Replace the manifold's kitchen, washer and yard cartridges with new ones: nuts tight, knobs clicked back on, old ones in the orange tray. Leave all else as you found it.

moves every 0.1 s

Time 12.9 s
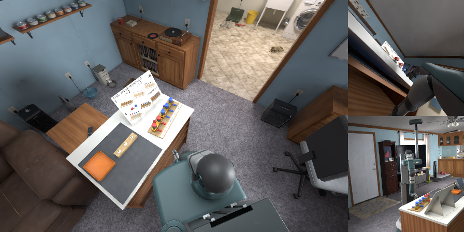C556 R500781339463554576487416553096t515488623i521606624m504606625e518692307 E482556

R500501500
B500500497
B500500489
R500502500 B500500478
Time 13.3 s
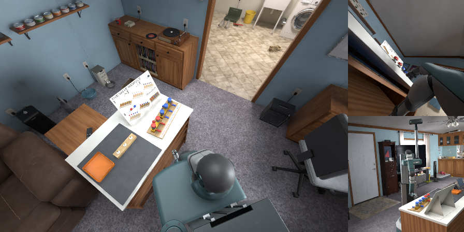C556 R500781339463554576487416553096t515488623i521606624m504606625e518692307 E482556

B500500467
B500500457
B500500447
R501501501 B500500439
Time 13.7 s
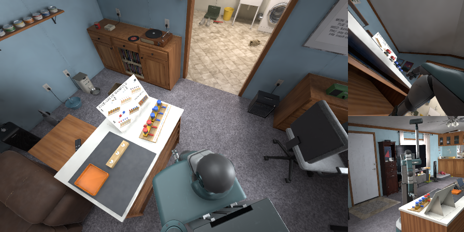C556 R501781339463554576487416553096t515488623i521606624m504606625e517692307 E482556

B500500432
B500500427
R500502500500500500500 B500500423
B500500421
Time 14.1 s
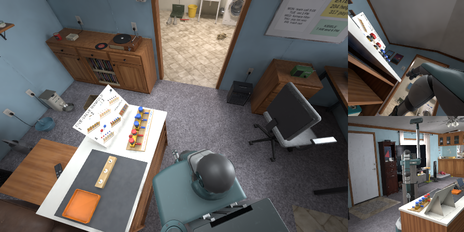C556 R501781339463554576487416553096t515488623i521606624m504606625e517692307 E482556

B500500419
B500500420
B500500422
B500500425
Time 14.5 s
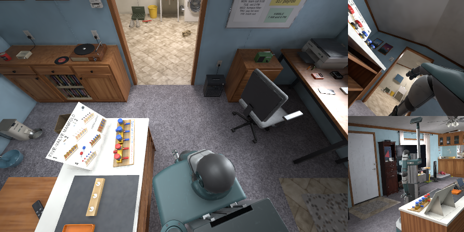C556 R501781339463554576487416553096t515488623i521606624m504606625e517692307 E482556

B500500431
B500500438
B500500446
B500500454
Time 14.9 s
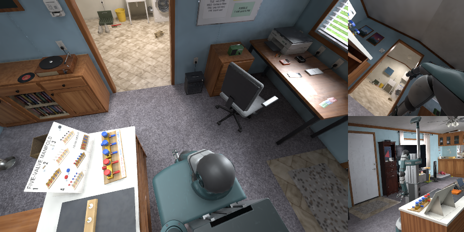C556 R501781339463554576487416553096t515488623i521606624m504606625e518692307 E482556

B500500464
B500500475
B500500486
B503500495
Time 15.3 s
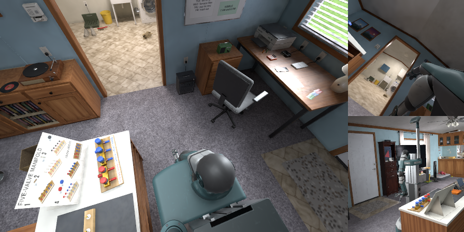C556 R501781339463554576487416553096t515488623i521606624m504606625e518692307 E482556

B511500500
R499502500 B524500501
B537500501
B548500500
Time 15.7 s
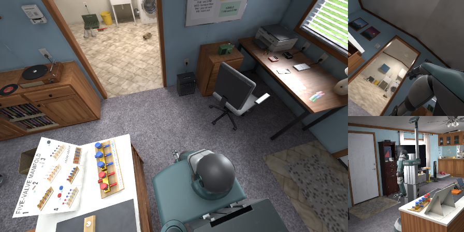C556 R500781339463554576487416553096t515488623i521606624m504606625e519692305 E482556

B556500500
B562500500
B563500500
B562500500
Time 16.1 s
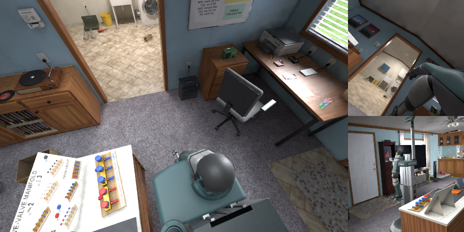C556 R501781339463554576487416553096t515488623i521606624m504606625e520692304 E482556

B557500500
B549500500
B538500500
B526500500
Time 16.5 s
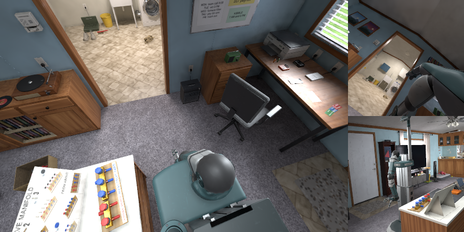C556 R501781339463554576487417554096t515488623i521606624m504606625e519692305 E482556

B513500500
hold
hold
hold
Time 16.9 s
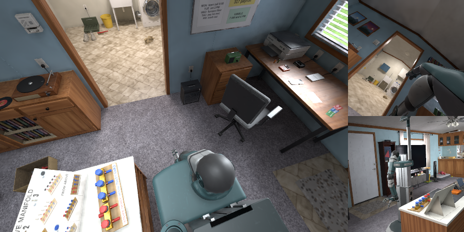C556 R500781340463554576487416553096t515488623i521606624m504606625e518692308 E482556

hold
R497498508496500498500
R494495516493500497500
R489497528496500499500
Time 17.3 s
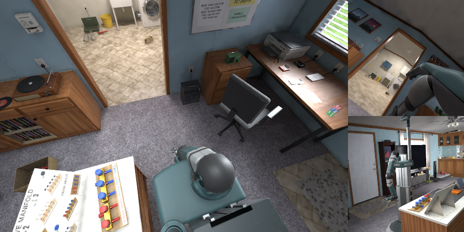C556 R499780344465559572485420558096t515488623i521606624m504606625e516688314 E482556

R485500537502500501500
R500501500500500500500
hold
hold
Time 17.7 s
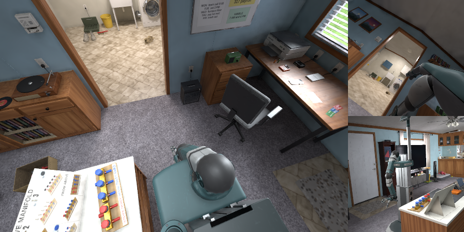C556 R498779346465559572485420558096t515488623i521606624m504606625e515687316 E482556

hold
hold
R499501503
R493499517503500501500
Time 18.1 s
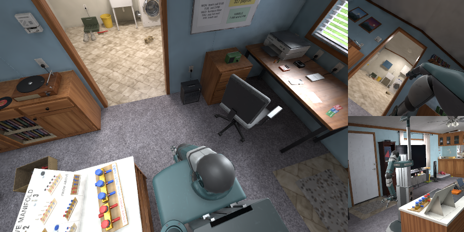C556 R497779347465559573485420558096t515488623i521606624m504606625e515687316 E482556

R486497534506500502500
R483494542507500503500
R483491543508500503500
R483488543508500503500
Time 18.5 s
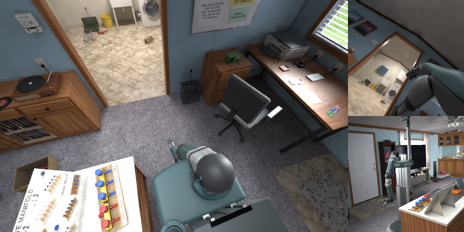C556 R490775365462549579489413548096t515488623i521606624m504606625e515687315 E482556

R484486542507500503500
R500502500500500500500
hold
hold
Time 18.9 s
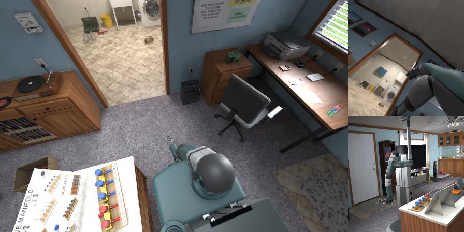C556 R489774367462547579489412547096t515488623i521606624m504606625e515687315 E482556

hold
hold
R499501502
R499501502499500500500
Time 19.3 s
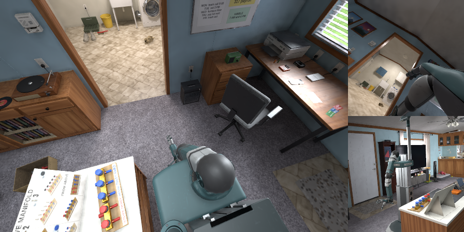C556 R489774368462548579489413547096t515488623i521606624m504606625e515687315 E482556

hold
R500502501
hold
hold
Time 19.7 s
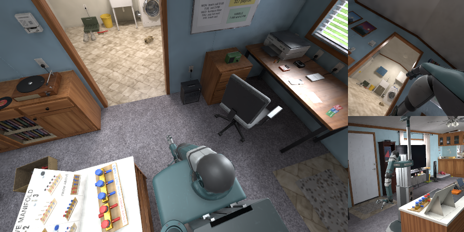C556 R489774368462548579489413548096t515488623i521606624m504606625e515687316 E482556

hold
hold
R500503500
hold
hold
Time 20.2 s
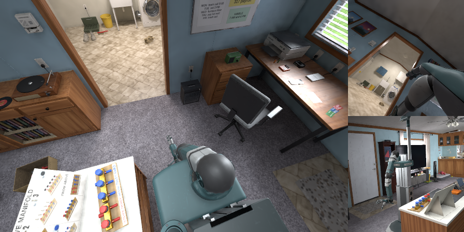C556 R489775368462548579489413548096t515488623i521606624m504606625e515687316 E482556

hold
R499501503
R495497512502500501500
R488489529506500502500
R482479546509500503500
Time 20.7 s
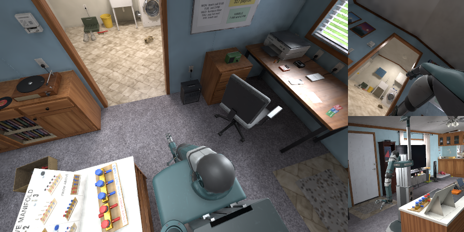C556 R486772374461544581490411544096t515488623i521606624m504606625e515687316 E482556

R500502500500500500500
hold
hold
hold
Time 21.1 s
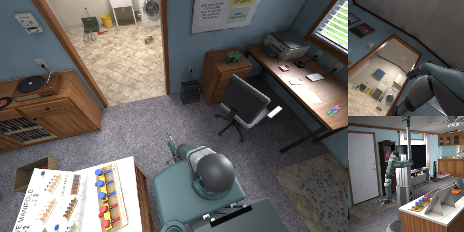C556 R486772374461544581490411544096t515488623i521606624m504606625e515687316 E482556

hold
hold
R499500503
R500502500
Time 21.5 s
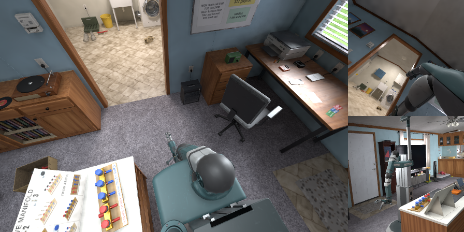C556 R486772374461544581490411544096t515488623i521606624m504606625e515687316 E482556

hold
hold
R500501500
hold
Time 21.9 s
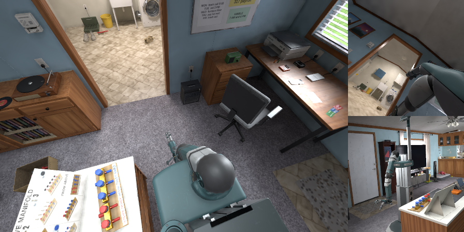C556 R486772374461544581490411544096t515488623i521606624m504606625e515687315 E482556

hold
R498499505501500500500
R495494513503500501500
R493492517503500502500
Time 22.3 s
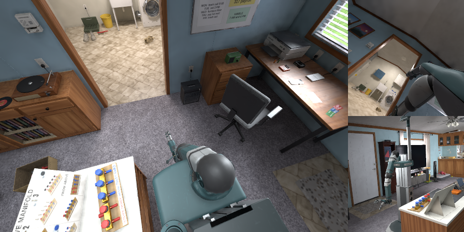C556 R485771376461543582491410543096t515488623i521606624m504606625e515687316 E482556

R494493515503500502500
R495494514503500501500
R495493514503500501500
R494493514503500501500
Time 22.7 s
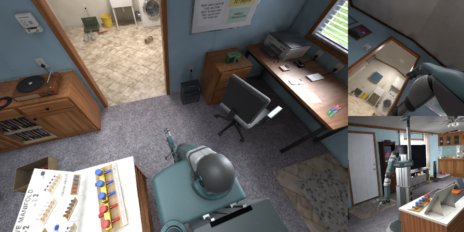C556 R483767383460538583493408539096t515488623i521606624m504606625e515686316 E482556

R494493514503500501500
R495493514503500501500
R495492514503500501500
R500502500500500500500
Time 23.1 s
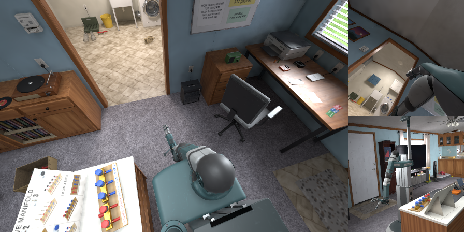C556 R480763389460534585494406535096t515488623i521606624m504606625e515686316 E482556

hold
hold
hold
hold
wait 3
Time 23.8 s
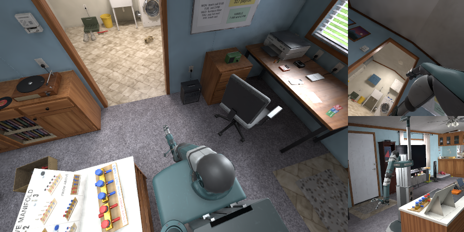C556 R481764387460535584494407536096t515488623i521606624m504606625e515686316 E482556

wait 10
Ri501500500
Ri502500500m501500500
Rm502500500
Ri502500500m502500500
hold
hold
hold
hold
R500503500
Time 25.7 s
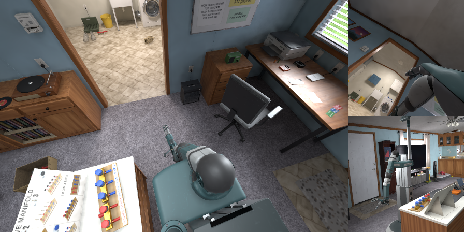C556 R481764387460535584494407536096t515488623i524605624m506606625e515686316 E482556

R501503499
R501503499
hold
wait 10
E508500
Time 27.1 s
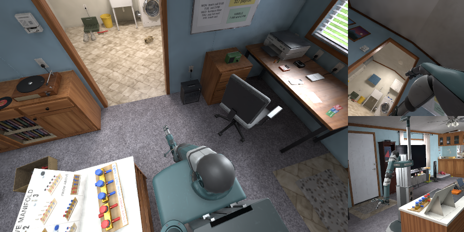C556 R481764387460535585494407536096t515488623i524605624m506606625e515687316 E482556

E530500
E556500
E570500
E562500
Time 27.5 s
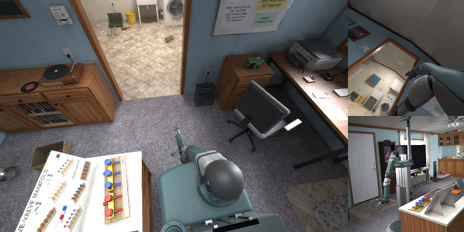C556 R509764387475535590500407536096t515488623i524605624m506606625e530687312 E492556

hold
hold
hold
hold
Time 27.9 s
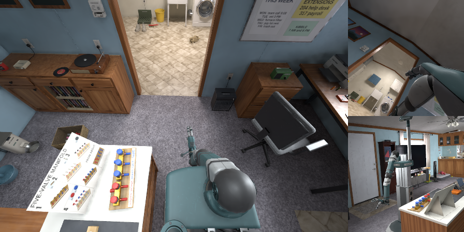C556 R530764385488535593505407536096t515488623i524605624m506606625e540687307 E500556

hold
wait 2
R500504500e499498505
R500509500e499504505
R500515501e499509505
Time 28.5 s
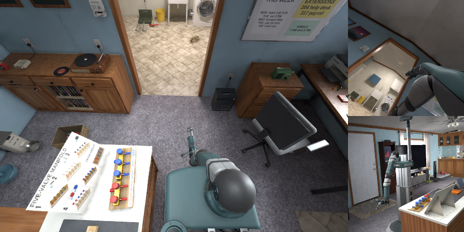C556 R530764385488535593505407536096t515488623i524605624m506606625e540686307 E500556

R500516501e500510505
R500510501e500505506
hold
R500502500
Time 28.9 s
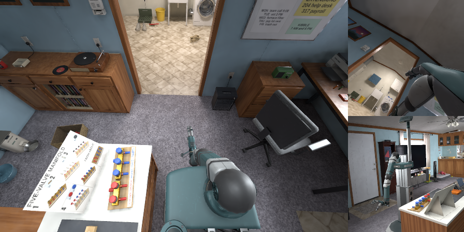C556 R530764385488535593505407536096t515488623i524605624m506606625e540686308 E500556

hold
hold
R500503500
hold
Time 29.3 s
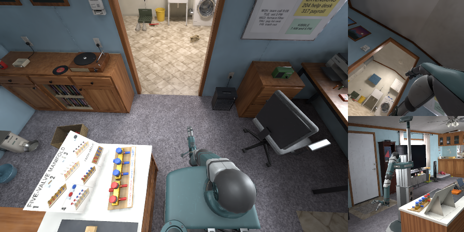C556 R530764385488535593505407536096t515488623i524605624m506606625e540687307 E500556

R500503499
R500503499499500500500
hold
R500503500
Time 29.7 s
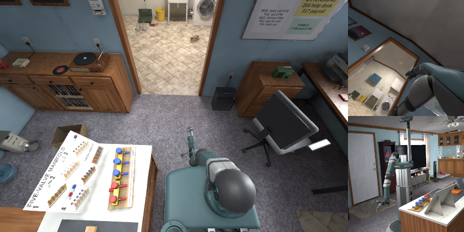C556 R530764384488536593505407537096t515488623i524605624m506606625e540686308 E500556

hold
hold
hold
hold
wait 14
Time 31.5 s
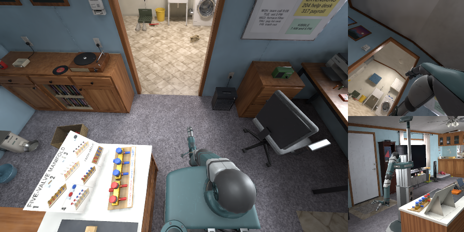C556 R530765384488536593505407537096t515488623i524605624m506606625e540686307 E500556

R513502501500503500500
R526502502500506500500
R531502502500507500500
R531502501500508500500
